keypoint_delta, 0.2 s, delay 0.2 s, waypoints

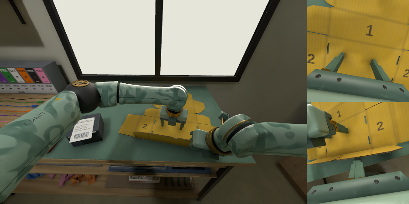R 154 396 236, -18 89 41, 95 26 -15, 0. L 91 441 376, 5 98 21, 97 0 -24, 80. Base. Head 14 38. Camera 457, 0 62 79, 100 0 0

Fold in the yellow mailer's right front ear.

R544526464496500502504502500 L500509500503500495495500498 B500500500 E498500
